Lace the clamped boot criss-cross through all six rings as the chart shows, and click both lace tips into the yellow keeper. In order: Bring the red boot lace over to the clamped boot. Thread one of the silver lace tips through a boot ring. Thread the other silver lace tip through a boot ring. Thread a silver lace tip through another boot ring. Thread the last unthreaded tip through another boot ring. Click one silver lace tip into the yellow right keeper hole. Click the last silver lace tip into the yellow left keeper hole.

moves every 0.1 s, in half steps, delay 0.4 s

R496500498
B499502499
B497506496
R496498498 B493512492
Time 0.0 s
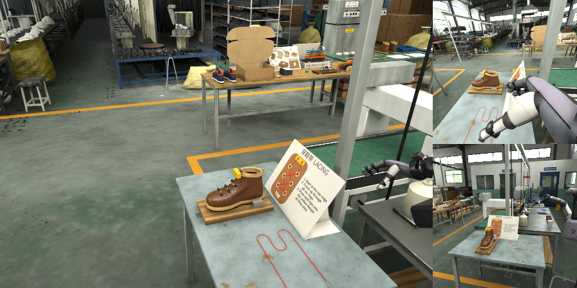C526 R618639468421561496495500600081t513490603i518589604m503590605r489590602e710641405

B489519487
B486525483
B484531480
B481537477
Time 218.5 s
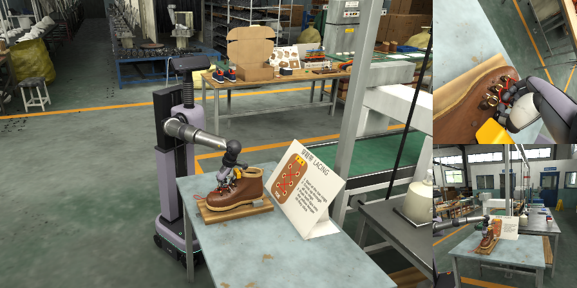C526 R509709565534591526414541470002t515529591i515550592m505537562r492534555e459663613

Rt500506500i501495500
hold
Ri500495500
Rt500504500i500495499
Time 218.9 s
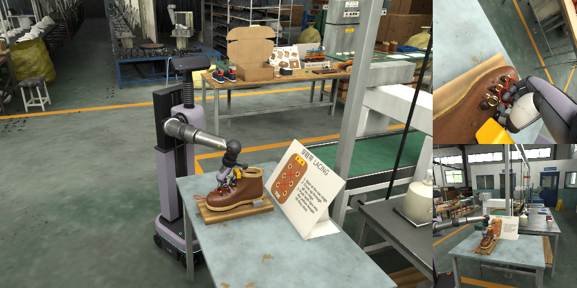C526 R509709565534591526414541470002t515529591i515550592m505537562r492534555e459663613

Rt500503500i500495499
Rt500504500i501495499
Rt500505499i501495498
Rt500506499i501495498
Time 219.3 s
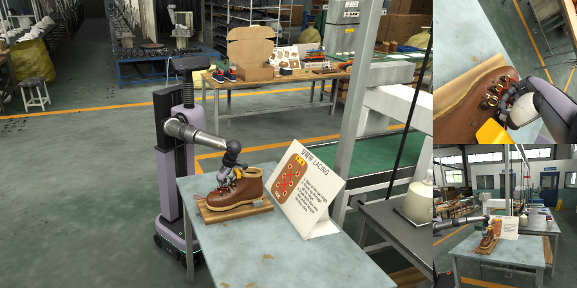C526 R509709565534591526414541470000t515534591i516545592m505536562r492534555e459663613

Rt500503498i500497498
Rt501504497i501496497m500500498r500500498
Ri501495497m500500497
Rr500500497
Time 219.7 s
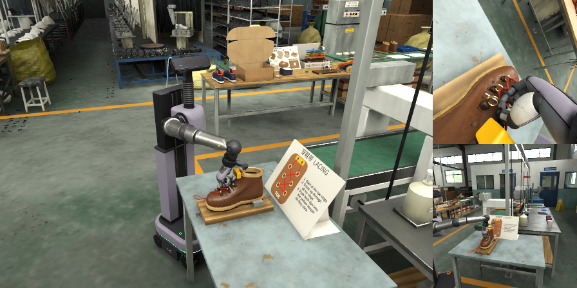C526 R509709565534591526414541470000t514536592i516544593m505536562r492534555e459663613

Rm500500497
Rr500500498
Rr500501498
hold
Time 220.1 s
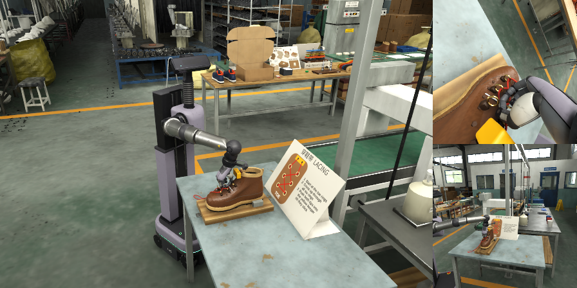C526 R509709565534591526414541470000t514535591i517543592m505537560r492534553e459663613

hold
hold
hold
hold
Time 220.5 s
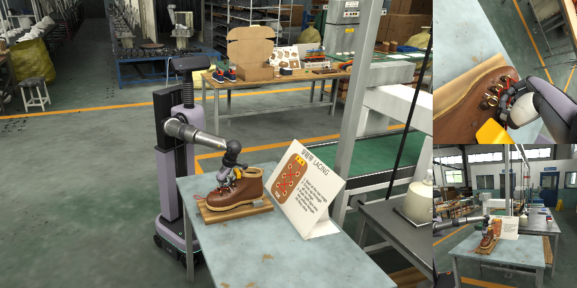C526 R509709565534591526414541470000t514535591i517543592m505537558r492535551e459663613

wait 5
R496492502t500505497i500495497m500500499
R493486503
R491480504r500500499
R490478505m500500499
R492482505
Rt501504498i501497498
